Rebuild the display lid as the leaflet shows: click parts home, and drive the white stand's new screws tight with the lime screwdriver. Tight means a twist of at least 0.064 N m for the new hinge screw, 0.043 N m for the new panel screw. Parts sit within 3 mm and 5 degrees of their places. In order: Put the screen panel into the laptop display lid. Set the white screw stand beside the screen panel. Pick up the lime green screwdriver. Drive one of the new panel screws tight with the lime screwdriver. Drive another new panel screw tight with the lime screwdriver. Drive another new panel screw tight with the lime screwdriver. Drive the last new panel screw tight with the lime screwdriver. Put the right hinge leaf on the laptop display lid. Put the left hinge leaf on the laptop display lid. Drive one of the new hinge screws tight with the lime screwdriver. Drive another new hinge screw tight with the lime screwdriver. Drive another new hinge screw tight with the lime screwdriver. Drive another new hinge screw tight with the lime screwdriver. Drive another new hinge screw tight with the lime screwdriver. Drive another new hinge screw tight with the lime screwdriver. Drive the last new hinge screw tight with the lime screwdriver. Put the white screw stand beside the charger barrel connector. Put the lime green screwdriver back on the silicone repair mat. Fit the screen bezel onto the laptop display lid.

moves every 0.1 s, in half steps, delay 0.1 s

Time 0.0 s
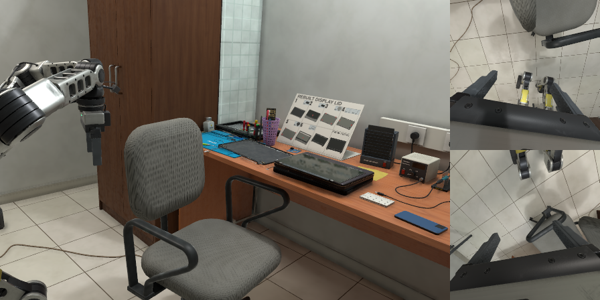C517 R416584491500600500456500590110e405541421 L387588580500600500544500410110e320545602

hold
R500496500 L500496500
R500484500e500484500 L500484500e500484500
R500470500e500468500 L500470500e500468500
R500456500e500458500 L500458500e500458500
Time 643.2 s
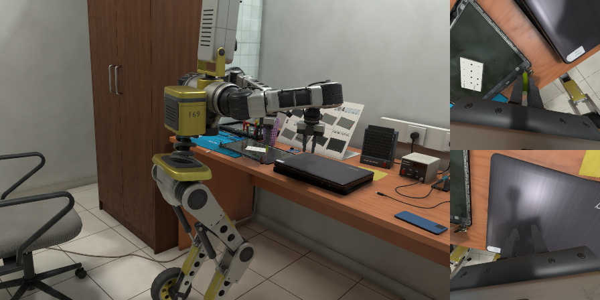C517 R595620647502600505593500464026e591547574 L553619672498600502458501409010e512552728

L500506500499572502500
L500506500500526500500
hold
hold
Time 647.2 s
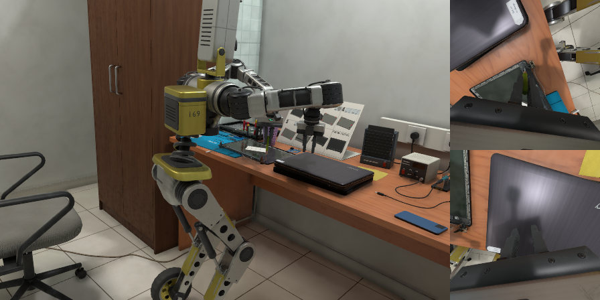C517 R595620647502600505593500464026e591547574 L553619671498600502402498520010e512541724

L498506499497624501500
L500506500497624503500
L499506502497622503500
L499506502497622503500
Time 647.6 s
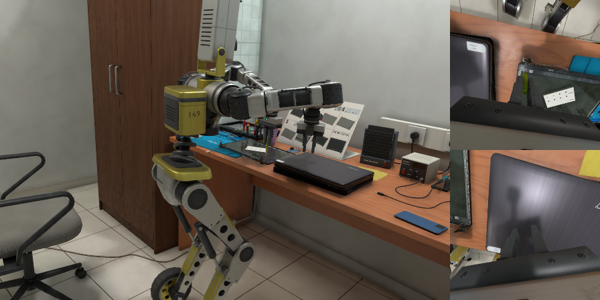C517 R596620647502600505593500464026e591547574 L553619671498600502454497589010e512544726

L497506501497624501500e499510504
L499506502497624501500
L499506502497622501500
L499506502497622503500
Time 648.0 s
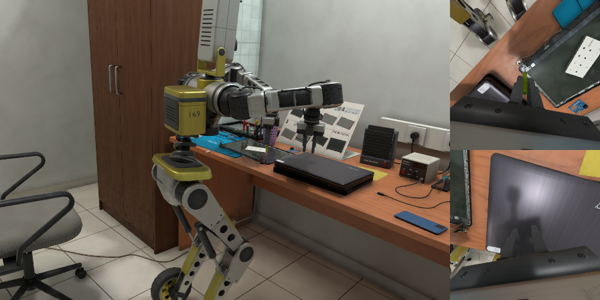C517 R595620647502600505593500464026e591547574 L553619671498600502541499591010e512546727

L499506502497624503500e499508502
L502506501497624501500
L500506500497622501500
L502506501497622501500
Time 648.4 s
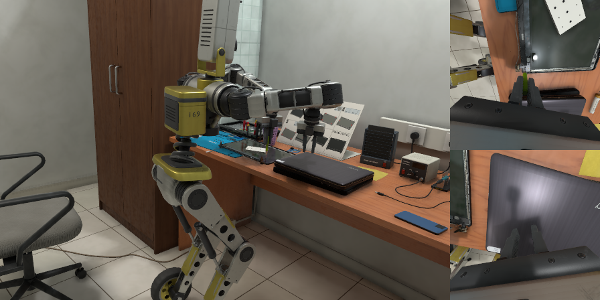C517 R595620647502600505593500464026e591547574 L553619672498600502597501524010e512548727

L502506501497624503500
L502506501497624503500e503506499
L500506500497622501500
L500506500497622501500
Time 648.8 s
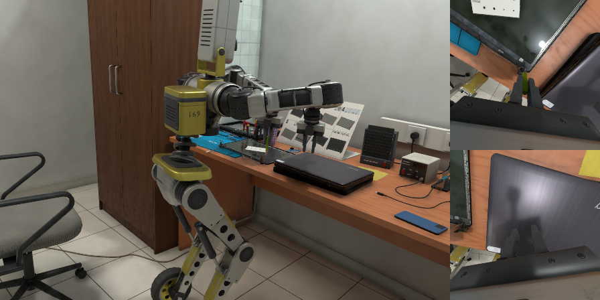C517 R595620647502600506593500464026e591547574 L553619672498600502579503439010e512549727

L500506500497624503500
L502506501497624503500
L500506500497622503500
L500506500497622501500e500504500
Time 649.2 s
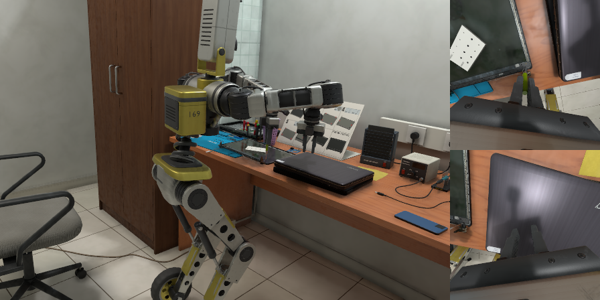C517 R595620647502600505593500464026e591547574 L553619672498600502502502400010e512551727

L500506500497624501500
L501506498497616501500
L500506500499572502500
L500506500499528502500
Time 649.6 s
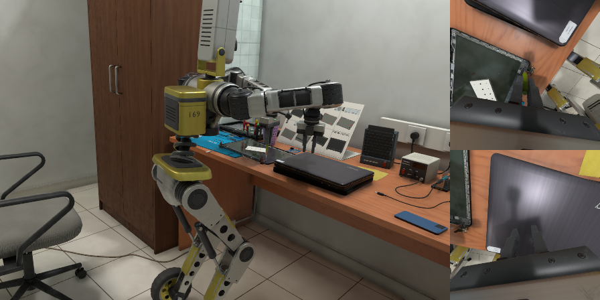C517 R595620647502600505593500464026e591547574 L553619671498600502433500426010e512552727

hold
hold
L500500500500490500500
L500496500501474498500
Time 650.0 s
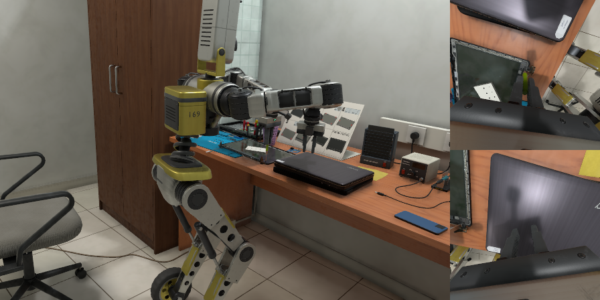C517 R596620647502600505593500464026e591547574 L553619672498600502434500425010e512552727

L500496500501448498500
L500496500501420498500e497490501
L500498500503398499500
L500500500503386499500
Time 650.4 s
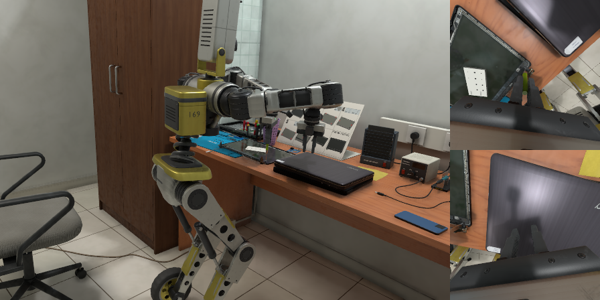C517 R596620647502600505593500464026e591547574 L553618672498600502483501402010e512550727

L500500500503380499500
L499500502503380497500
L497500501503380497500e497488501
L498500499501380496500
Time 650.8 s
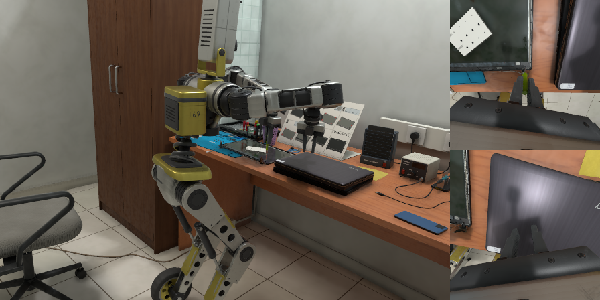C517 R596620647502600505593500464026e591547574 L553618672498600502566503425010e512549727

L500500500501380498500
L500500500501378498500
L500500500503378499500e501488496
L498500499503380499500
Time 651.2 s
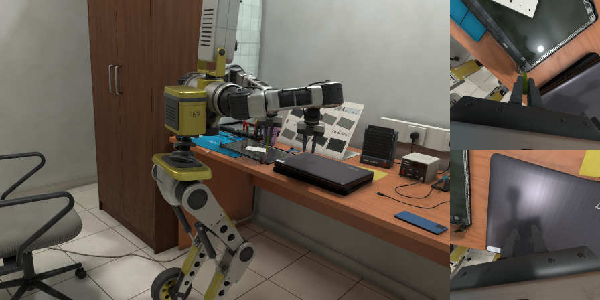C517 R596620647502600505593500464026e591547574 L553618672498600502600502505010e512547727

L500500500503380497500
L500500500503380497500
L500500500503380497500e502488494
L501500498503380499500
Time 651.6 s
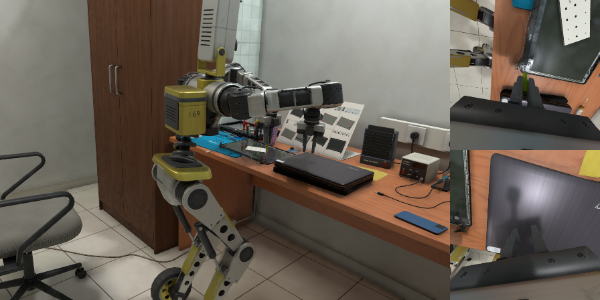C517 R596620647502600505593500464026e591547574 L553618672498600502558499581010e512545726

L499500497501378498500
L500500500503378497500
L500500500503380497500e503484492
L501500498503380499500
